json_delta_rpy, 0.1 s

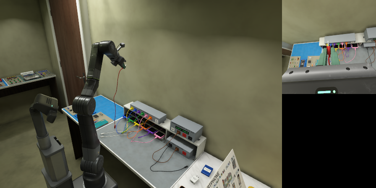R 446 115 660, 68 21 -70, 9 -98 -20, 10. Base. Camera -321 -817 1013, 65 63 -43, 70 -71 1

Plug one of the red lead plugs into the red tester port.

{"arm": {"grip": 0.00}, "base": {"forward": 0.5, "left": -17.5, "turn_left": 0.0}}
